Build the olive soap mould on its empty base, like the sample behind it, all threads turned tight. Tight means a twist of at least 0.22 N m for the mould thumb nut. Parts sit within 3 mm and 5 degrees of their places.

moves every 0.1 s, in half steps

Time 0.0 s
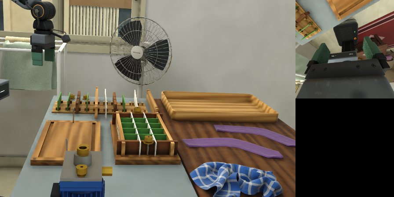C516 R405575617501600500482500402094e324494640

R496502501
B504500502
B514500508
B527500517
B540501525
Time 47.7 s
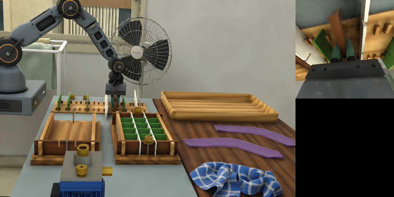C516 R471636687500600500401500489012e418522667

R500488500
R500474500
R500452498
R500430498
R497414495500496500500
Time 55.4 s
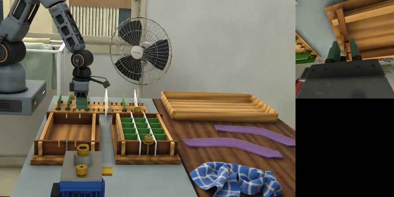C516 R442618623501600500507500400030e394500636

R510458542500526500500
R515480553500534500500
R516494559500536502500
R515498561500538502500
R514500559502538500500
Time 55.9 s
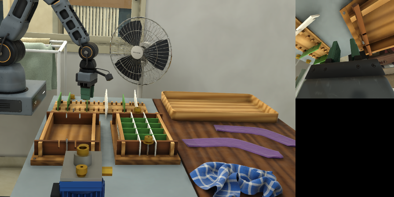C516 R445614638500600499475499403030e391498642

R516500559502538498500
R516500559500538500500
R516500559500536500497
R515500561500536500500
R516500559500538500497
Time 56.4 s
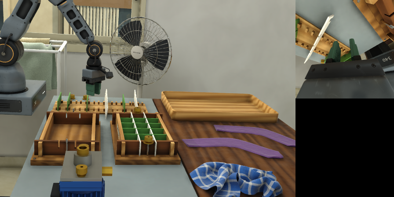C516 R449614654500600499443499418027e394499648

R516500559502538500500
R514500559502538498500
R514500559500538498500
R515500561500538500500
R516500559500536500500
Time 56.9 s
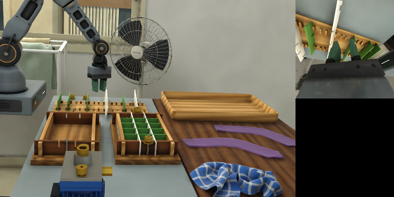C516 R454614670500600500418500443027e397501655

R514500559502536500500
R516500559502538500500
R516500559500538500500
R514500557500536498500
R513502550500532498500
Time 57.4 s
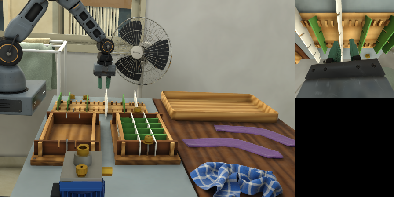C516 R457614686501600500404501474027e400505662

R512504542500528500500
R509508534500522500500
R505510523502514500500
R502510512502508500500
R501506504
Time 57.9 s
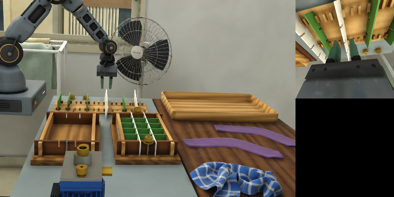C516 R459616693500600501401500489027e403508666

hold
R500500500
hold
R500502500
R500512500
R500524500
R500546500
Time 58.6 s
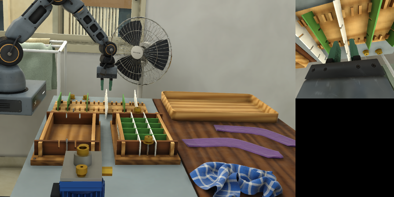C516 R459618693500600501401500489027e405509667

R502566500
R502570498
R500560498500500498473
R500540500
R500526500
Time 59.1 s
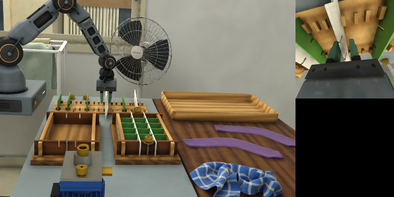C516 R459634693501600501401501488022e412517671

R500512500
hold
hold
hold
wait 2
R500488500
